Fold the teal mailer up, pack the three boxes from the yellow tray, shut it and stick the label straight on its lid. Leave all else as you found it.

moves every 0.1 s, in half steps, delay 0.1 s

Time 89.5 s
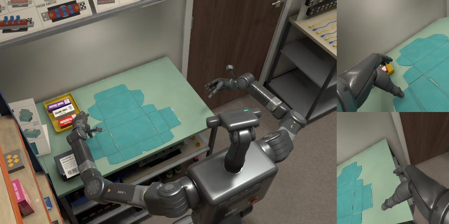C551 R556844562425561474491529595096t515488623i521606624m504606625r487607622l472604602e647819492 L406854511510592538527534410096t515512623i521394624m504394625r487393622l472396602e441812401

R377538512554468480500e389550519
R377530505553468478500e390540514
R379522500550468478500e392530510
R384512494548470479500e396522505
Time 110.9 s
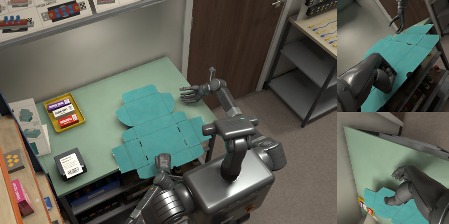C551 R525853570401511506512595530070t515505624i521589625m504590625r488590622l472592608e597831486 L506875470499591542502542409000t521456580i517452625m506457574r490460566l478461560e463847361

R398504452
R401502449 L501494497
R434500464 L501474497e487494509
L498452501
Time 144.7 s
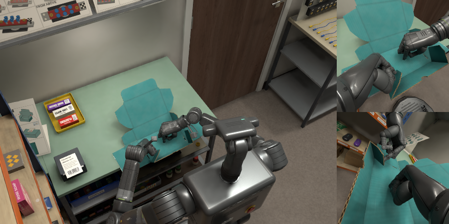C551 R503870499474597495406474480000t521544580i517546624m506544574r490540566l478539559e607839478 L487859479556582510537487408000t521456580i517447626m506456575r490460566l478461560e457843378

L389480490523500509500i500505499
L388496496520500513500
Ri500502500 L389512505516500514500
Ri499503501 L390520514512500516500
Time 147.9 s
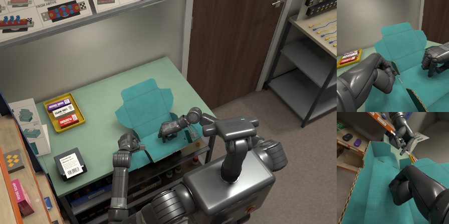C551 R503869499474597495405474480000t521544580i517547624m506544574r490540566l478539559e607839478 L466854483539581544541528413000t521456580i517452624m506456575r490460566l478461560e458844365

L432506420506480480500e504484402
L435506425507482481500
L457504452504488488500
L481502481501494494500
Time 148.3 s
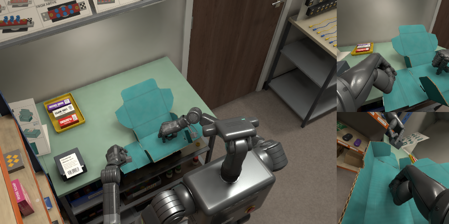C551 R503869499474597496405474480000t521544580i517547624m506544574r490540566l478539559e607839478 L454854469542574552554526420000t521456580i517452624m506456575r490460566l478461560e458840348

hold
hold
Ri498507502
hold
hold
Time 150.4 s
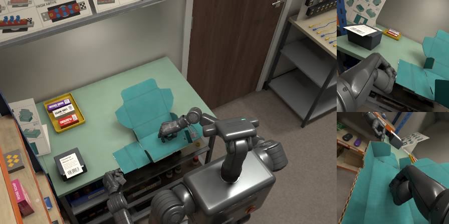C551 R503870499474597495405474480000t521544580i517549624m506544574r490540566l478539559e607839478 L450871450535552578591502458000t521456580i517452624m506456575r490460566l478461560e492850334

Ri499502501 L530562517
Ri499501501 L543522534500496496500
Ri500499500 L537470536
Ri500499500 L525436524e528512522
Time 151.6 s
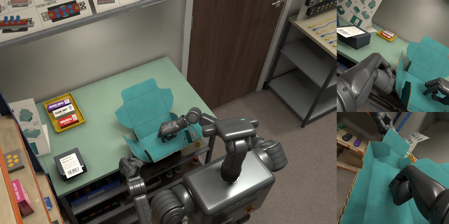C551 R502869499474597496406474480000t521544580i518546623m506544574r490540566l478539559e607839478 L471849466533550580592500462000t521456580i517452624m506456575r490460566l478461560e499858350

Ri501495498 L560472549e481508541
L548484538e489504531
Ri501494498 L504498495e478494484
Ri501492497 L459508448e459476429
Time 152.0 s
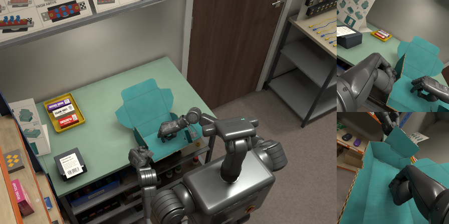C551 R502869499474596495406474480000t521544580i518546623m506544574r490540566l478539559e607839478 L479845472533550580592500462000t521456580i517452625m506456575r490460566l478461560e497858355

Ri501491496 L438522411
Ri502489495 L448528400
Ri502489495 L469520403502502499500
L488494418506504498500
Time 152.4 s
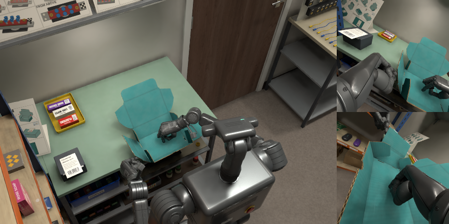C551 R502869499474597496406474480000t521544580i518544623m506544574r490540566l478539559e607839478 L469849453534550580592499461000t521456580i517452625m506456575r490460566l478461560e490849332

Ri502490495 L483452451516508495500
Ri502491495 L468418487520512490500
L447406525513510482500e374456512
R508526502 L435412551498508475500e356464554
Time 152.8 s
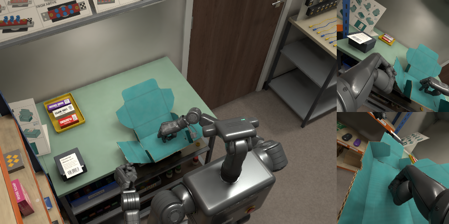C551 R502870499475597496405474480000t521544580i519539620m506544574r490540566l478539559e607839478 L462835449543538582589496455000t521456580i517452625m506456575r490460566l478461560e477839323

Ri501496498 L429424571488504470500e354462584
R509526503 L434430571484504472500e372456589
L456454550488502481500e417464560
L481478522
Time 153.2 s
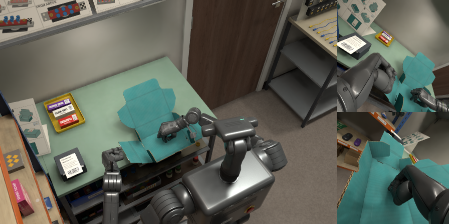C551 R502870499475597495405475480000t521544580i520535618m506544574r490540566l478539559e607839478 L452824460551537578586479454000t521456580i517452625m506456575r490460566l478461560e453831339

hold
Ri500501501
Ri500502501
hold
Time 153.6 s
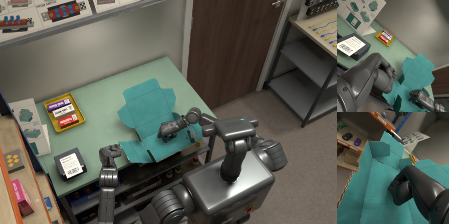C551 R503870499475597496405475480000t521544580i520536619m506544574r490540566l478539559e607839478 L451823460551538578586478454000t521456580i517452625m506456575r490460566l478461560e452831339

Ri500502501
Ri499503502
hold
hold
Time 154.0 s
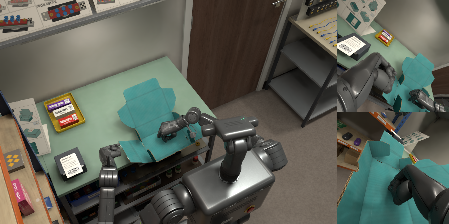C551 R503870499475597496405475480000t521544580i520535618m506544574r490540566l478539559e607839478 L451823460551538578586478454000t521456580i517452625m506456575r490460566l478461560e453831339

hold
L500500504
Ri499504502
Ri498505502 Lt500500502i500497501
Ri498505503 Lt499501515i499483504m499499511r500501505l500500501
Ri498507504 Lt497517537i500468504m498489532r499498526l501503514
Lt495545542i501451500m498459547r498472551l498490539
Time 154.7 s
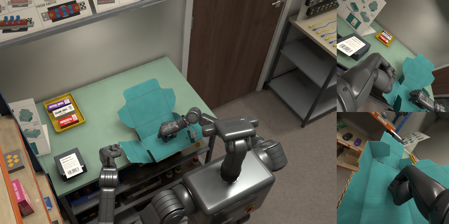C551 R503870499475597496405475480000t521544580i520535619m506544574r490540566l478539559e607839478 L451823460551538578586478454000t520456588i517443627m506456581r490461569l478462560e453831339

Ri498506503 Lt495552528i503462498m498446539r498444550l495457547
Ri498506503 L500500504i504475497m500454519r499442530l493434528
Ri498507503 L500500504499500498500t499519498i503486497m500476503r500461507l496443505
Lt500508498m500486499r500483498
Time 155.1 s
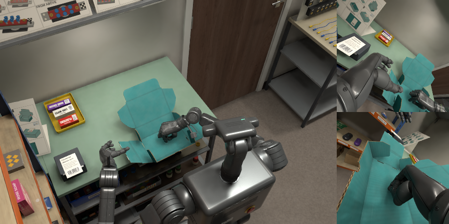C551 R503870499475597496405475480000t521544580i519536619m506544574r490540566l478539559e607839478 L452823460551538578586478454090t515507625i520400626m504404626r488408623l473413609e453831339

Ri497509504 Lr499489498l500491496
Ri497511504
Ri496511505 L495500518499500498500t500494501i500508501m500506500r500504500l500504502
Ri496512505 L482500557496498493500t500489501i500510501m500512500r500513500l500509504
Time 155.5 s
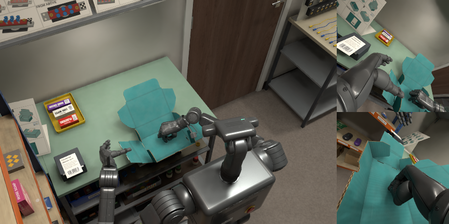C551 R503870499475597496405475480000t521544580i519537619m506544574r490540566l478539559e607839478 L452823460551537577586477454096t515512623i521395624m504394625r487394621l472396603e452831340

L468500599492498488500t500492501m500512500l500508504
L460498623490496485500t500494500i500506500m500505500r500505500l500505502
Ri496511505 L460500626490496485500t500498500i500502500r500502500
L461498625490496485500t500488501i500507501m500503500
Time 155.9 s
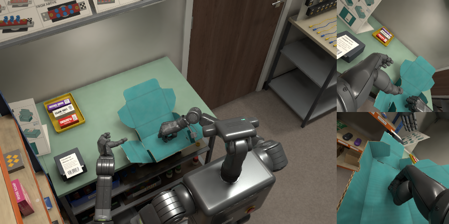C551 R503870499475597495405475480000t521544580i519537619m506544574r490540566l478539559e607839478 L446823478553537577585469457081t515502624i521406625m504405625r487406621l472406607e446833363

L463498624489498486500t500497500i500502500m500503500
L463498624489498486500t500490501i500506501r500501500
Ri496512505 L463502624490496485500t500503500i500499500
L467506626489496483500
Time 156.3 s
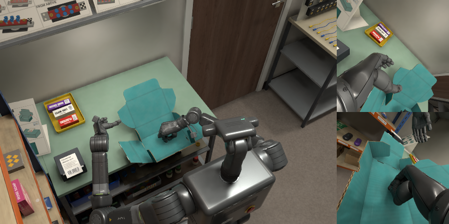C551 R503870499475597495405475480000t521544580i519537619m506544574r490540566l478539559e607839478 L438823504556536575581456461069t515493625i521411626m504408625r488407621l472406607e446830389

L476514625489496483500t500505499
L489522624488496481500
L508530621489496483500
L536528612491496489500
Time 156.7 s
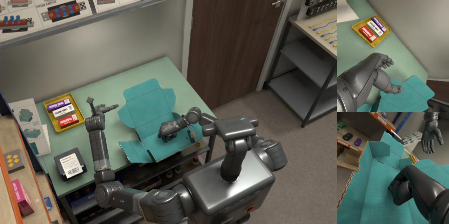C551 R503870499475597495405475480000t521544580i519537618m506544574r490540566l478539559e607839478 L436826527559535573575444465075t515498624i521409626m504408625r488407621l472406607e451821412

L564520599494496494500t500496500i500503500m500504500r500504500l500505502
L587510587t500495500i500504500m500505500r500505500
R504524500 L595502570500498500500t500491500i500507500m500508500r500508500l501508502
R504524500i496511505 L591490549503500501500t500488500i500511500m500512500r500512500l501507501e534500531
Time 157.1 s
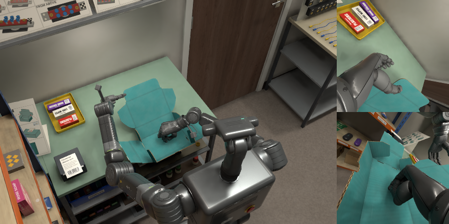C551 R503870499475597495405475480000t521544580i519537619m506544574r490540566l478539559e607839478 L448829542559535572574442468068t515495624i521412626m504412625r488411621l472410609e461816427

L574476519507502503500t500488500i500511500m500512500r500512500l500509500
L551464484515508505500t500489500i500511500m500511500r500511500l500510500
Ri497510505 L535458454522514508500i500503500m500501500r500505500l500507500
L525456439525518510500t501479496i500511498m500505499r500503500l500501500
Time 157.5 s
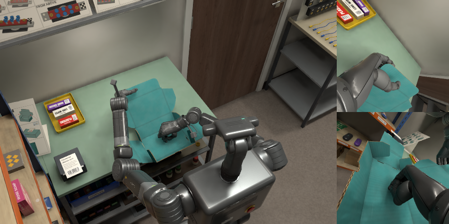C551 R503870499475597495405475480000t521544580i519537619m506544574r490540566l478539559e607839478 L462824544560532573575446462041t515481624i521425626m504426625r488425622l473422609e462821424

Ri497509505 L527458438525522510500t502474493i500514497m500507498r500505500l500501500
L529464438526526512500t503464486i500521494m500513496r500505500
L531470437526530514500t502476490i500516496m500512498r500507500l500501500
L531476437524530515500t502482492i500513496m500511498r500506500l500501500
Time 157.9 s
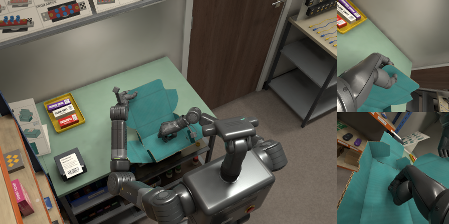C551 R503870499475597495405475480000t521544580i519536619m506544574r490540566l478539559e607839478 L467816532569525568571460443000t517452616i521440622m504434623r488430621l473424609e458829412

L529480438524530518500t501492497i499511497m500505500r500506500
Ri497511505 L530488440525528520500t500492497i499513496m500506499r500506500
L530494440526526522500t501486493i499516494m501507498r500506500l500501500
L532500442525520524500i500515495r500504500
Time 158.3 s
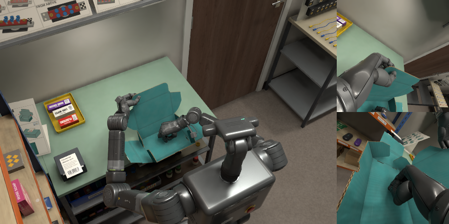C551 R503870499475597495405475480000t521544580i519537619m506544574r490540566l478539559e607839478 L474811519577523559563479425000t518452618i520440623m504439623r488438622l473424609e454833402

Ri496512505 L533504441526514529500i500515495m500507498r500504500l500501500e488520434
L537508438527508530500t500486493r500504498l500501500
Ri496513505 L534510445524504527500t501480489i498518493m500508497r500505498
L520510468515502516500t501477487i498519492m501508497r500505498l500502500
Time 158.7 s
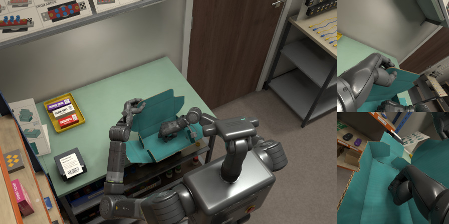C551 R503870499475597495405475480000t521544580i519537619m506544574r490540566l478539559e607839478 L481810507577527557558506419000t519453619i522441624m504441624r487441621l473425609e453837389

Lt501475485i498521491m501510496r501503499
hold
Lt501475485i497522490r501503499l500502500
Ri496511505 Li496522490m500510495
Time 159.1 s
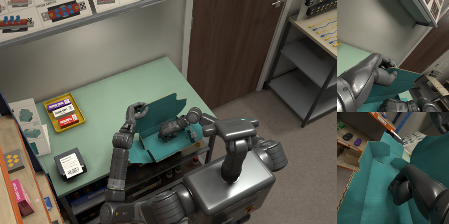C551 R503870499475597495405475480000t521544580i519538619m506544574r490540566l478539559e607839478 L482810504576527559557513419000t519453619i524441624m505442624r488442621l472427609e453838387

hold
Li497523490l500502500
Ri497510505
hold
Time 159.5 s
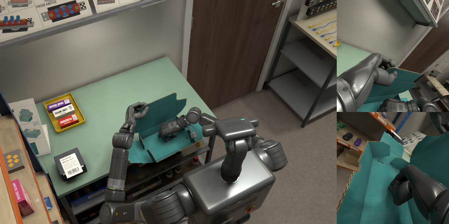C551 R503870499475597496405475480000t521544580i519538619m506544574r490540566l478539559e607839478 L482810504576527559557513419000t519453619i523441625m504442624r488442621l472429609e453838387

Ri497509505 Li498523489r500502500l500503500
hold
Lt501473484i499524489m501512495
Lr500503499l501503499
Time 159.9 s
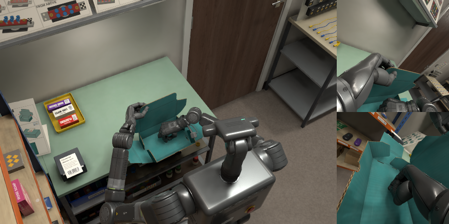C551 R503870499475597496405475480000t521544580i519537619m506544574r490540566l478539559e607839478 L482809504576527559557514419000t518452619i520441625m504442625r488442622l472432609e453838387

L497510507
Ri497511504
Ri497511505
Ri496512505
hold
Ri496513505
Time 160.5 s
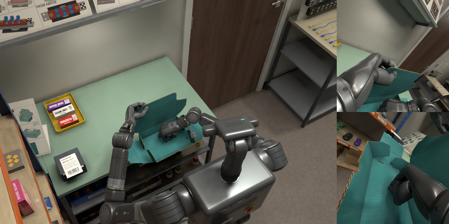C551 R503870499475597496405475480000t521544580i519537619m506544574r490540566l478539559e607839478 L482809504576527559557514419000t518452620i520441625m505442625r488443622l473435609e453838387

hold
R503518501
R500496500
R503468501498496501500 Lt500473483i499525488m500513493r500502500l500501500
R517426504494488509500
R538398507492478517500i499501501 L501508502
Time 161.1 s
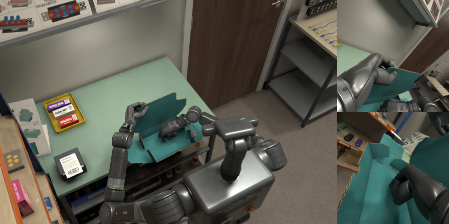C551 R504864499475596493406474478000t521544580i517549624m506544574r490540566l478539559e608838480 L482810505576527559557513419000t518452620i522441625m504442625r487443622l473435609e453838388

R554398510491472523500i500501501
R561416510489468524500i500499500
R565432516487468525500i500497499 L501506502
R572454520487466525500i500498499
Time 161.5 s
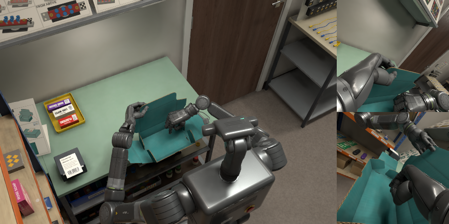C551 R514848501463591481417459463000t521544580i517549625m506544574r490540566l478539559e614834483 L482810505576527559557513419000t518452620i522441625m504442625r487443622l473435608e453838387

R590484525489466524500i500498500 L501508502
R609510532489466524500i500500501
R620524535489468524500
R610524531488472522500
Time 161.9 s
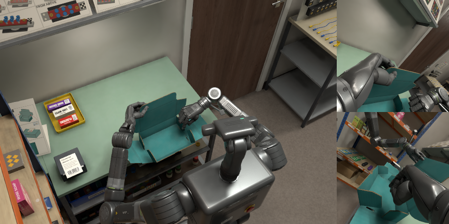C551 R533847506455583467434444450000t521544580i517548625m506544574r490540566l478539559e620833483 L482810505576527559557513419000t518452620i522441625m504442625r487443622l473435608e453838387

R571514518491482513500
hold
R504500500
hold
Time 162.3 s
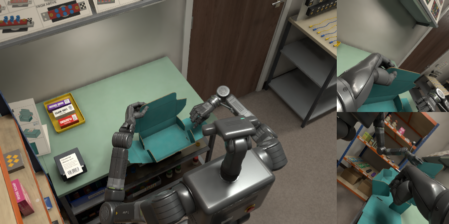C551 R541849508453578460442438447000t521544580i517547624m506544574r490540566l478539559e622833483 L482810505576527559557513419000t518452620i522441625m504442625r487443622l473435608e453838387

hold
hold
hold
R503498498
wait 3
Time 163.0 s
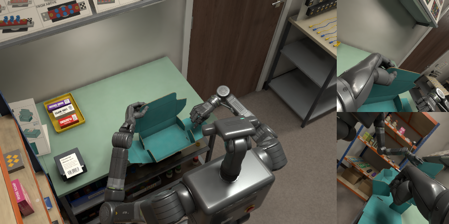C551 R542849508453579460442438447000t521544580i517547624m506544574r490540566l478539559e622832483 L482810505576527559557513419000t518452620i522441625m504442625r487443622l473435608e453838387

Ri500502501
Rt509509505i498519504m499500510r500499502
Rt523524508i499553501m498517538r500500520l500498509 Lt499473482i498526487m501514492r500501500l500501500
Rt531538505i504579485m497565550r496532550l495511534
Rt527544495i507575471m498598525r493585543l484551543
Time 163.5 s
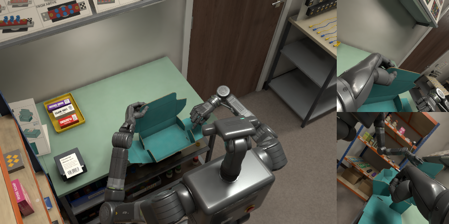C551 R542849508453579460442438447000t536558588i515580629m505549599r490538578l478538564e622832483 L482810505576527559557513419000t518452620i521441625m505442625r487443622l473436608e453838387

Rt514540483i509547471m500593490r493602511l482577522
Rt502526485i507520482r496576483l486572493
Rt497512491l493539482 L501508502
Rt496504497i502503497m500505495r500508492l501511492
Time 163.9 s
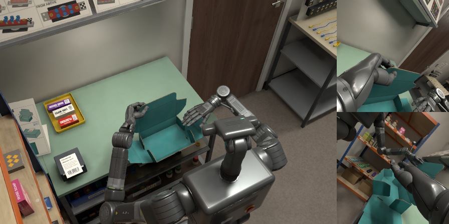C551 R542849508453579460442438447028t558603575i525642599m504650605r482640603l460614593e622832483 L482809505576527559557513419000t518452620i520441625m506442625r487443623l473436608e453838387

R501512497t499500500r500503497l501505496
R505552490m500501499l501503497
R509588485
R507596486r500501498l500502497
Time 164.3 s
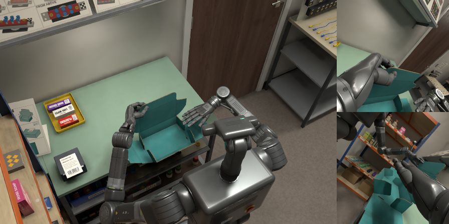C551 R542855507453579460442438447030t555604574i526644597m504653602r482645598l460622586e622835480 L482809505576527559557513419000t518452620i520441625m506442625r487443623l473436608e453838388

R503578493l500502498
R498556504 L501506502
R493536512r500501498
R489522519l499501498 L501508502
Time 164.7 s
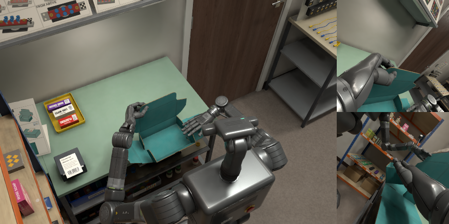C551 R543869506453578460442438447030t556604574i526644597m504653602r482644600l460623585e618837479 L482809505576527559557513419000t518452620i520441625m506442625r487443623l473436608e453838388

R485514521
R485510524l500500499
R486508523r500503497l500499501 L501506502
R486510523
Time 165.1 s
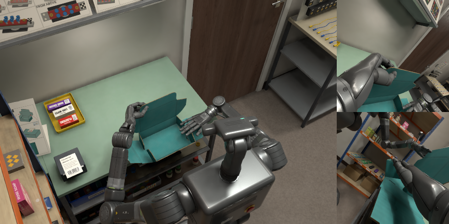C551 R540872511453578460442438447030t556604574i527644596m504653602r483642601l460624584e611835482 L482809505576527559557513419000t518452620i520441625m506442625r487443623l473436608e453838388

R486512523 L501508502
R486514523i500499501r500502497
R489514519r500501498
R493508512r500500499
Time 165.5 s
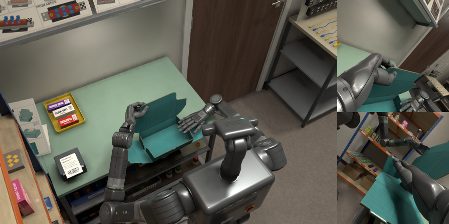C551 R537875515453578459442438447031t556604574i527645595m504653602r483646597l460623585e604831486 L482809505576527559557513419000t518452620i520441625m506442625r487443623l473436608e453838388

R498504504i500498502r500499501 Lt498473482m499515491l500501500
L501506502
Ri500498502
Ri500498502l499498502 L501508502
R499506498i500498502
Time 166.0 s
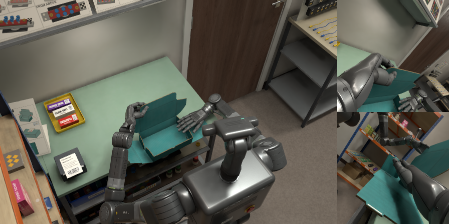C551 R537875516452578460442438447030t556604574i527643597m504653602r483645597l461624584e603830487 L482809505576527559557513419000t518452620i520441625m507443624r487443623l473437608e453838388

R499508498i500498502l499498503
R499510498i500499502l498498503
R502512499
Rl498497503
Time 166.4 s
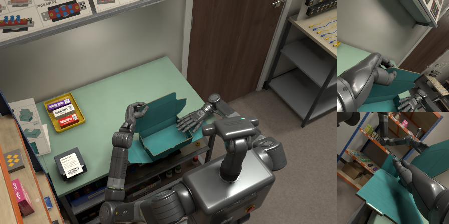C551 R537875517451578460443438447031t556604574i526645595m504653602r483645598l461626582e602830487 L482809504576527559557513419000t518452620i520441625m507443624r487443623l473437608e453838388

Rl498497504
Rl497496504
Rl497495505
Ri502497504l497496504
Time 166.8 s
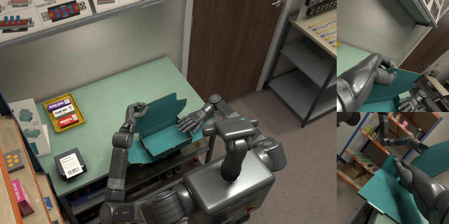C551 R537876517451578460443437447031t556604574i525645595m504653602r483645598l461624583e602830487 L482809505576527559557513419000t518452620i520441625m507443624r487443623l473437608e453838388

Ri502496504l497495504
R501512497i503496504l497495504 L499506503t499481490i500517493m498511494
R501514497i503497503l497495504 Lt499495498i500504499m499503499
Ri503496504l497497503 Lt500501500i500499500m501499500r500499500l500499500
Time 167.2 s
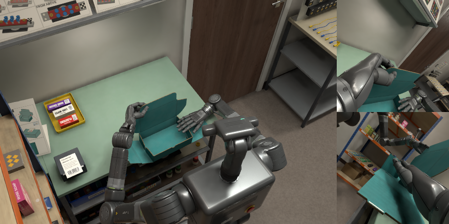C551 R537876517451578460443437447030t556604574i526644596m504653602r483645598l460623584e601830487 L482809505576527559557513419000t518453620i519441625m505442625r487443623l473437608e453838388

R501512497l497498502 L499504503t500501500i500499500m501499500r500498500l500498500
R501512497 L488504496t500499499i500501499m501501499r500499500l500499500
R501514497i503495505 L455506474t499500500i500501500m500501500l500499500
Ri503495506l498497504 L422508453499502503500t499504500i500496500m501496500r500496500l500496500
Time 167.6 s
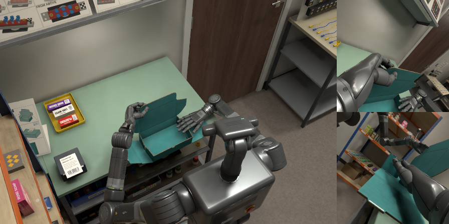C551 R537876517451578460443437447030t556604574i526643596m504653602r483645598l460624583e601830487 L480810503577528558557512419000t518455620i520439625m506440625r487441623l473436608e451837385

L411510443503504508500t498518503i500488500m500488500r501491499l500489501
Ri503495506l498496506 L420510446507508515500t497528503i501481499m500484499r500486499l500487500
Ri503496505l498494507 L445512459511514521500t498528503i501481500m499483500r500483499l500483501
Rl499492509 L461512468514518529500t499521501i501485500m499487500r500487500l500486500
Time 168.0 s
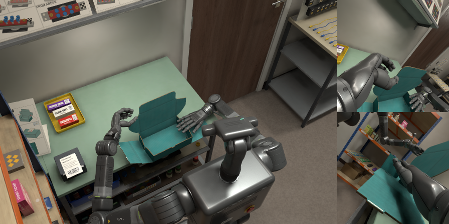C551 R536876517451578460443437447030t556604574i526643598m504653602r483645598l459626582e601829487 L464813493577532555552520417041t515479624i520422625m506425625r488428622l472422609e444831373

Rl499491510 L468514473516520532500t500511501i500494501m498491501r500487500l501492500
Ri503496504 L470516472517522534500i500498500l500497499
Ri503497504l499492508 L469516470517522534500t500502500
L470514472517520534500
